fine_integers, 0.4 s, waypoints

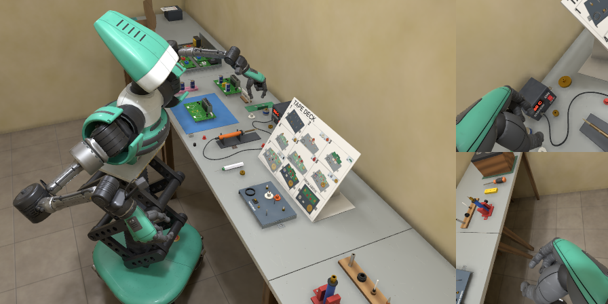R 362 -421 202, 32 73 -61, 54 -66 -52, 15, tips 15 26 124, 15 68 125, 7 44 74, -10 41 66, -22 39 59. L 378 472 169, 6 2 -100, -93 -37 -6, 20, tips 14 -22 125, 15 -71 125, 7 -43 74, -10 -40 66, -22 -39 60. Base. Camera 782 -1163 1096, -25 76 -60, 95 32 2
36167,-42077,20174,-22532,-5205,-6793,1510,1546,2575,12413,1522,6810,12516,670,4360,7425,-981,4053,6563,-2177,3911,5910,37786,47192,16929,-25592,17331,-518,1962,1437,-2244,12469,1502,-7118,12543,658,-4294,7421,-1032,-3984,6566,-2174,-3865,5961,0,0,0

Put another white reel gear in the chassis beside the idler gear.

36172,-42074,20111,-22537,-5198,-6785,1551,1560,2572,12415,1516,6789,12511,666,4369,7445,-989,4067,6528,-2158,3913,5922,34306,54177,10878,-25606,17309,-473,1959,1452,-2252,12471,1527,-7105,12587,654,-4305,7444,-1045,-3991,6486,-2142,-3857,5964,7,0,-2
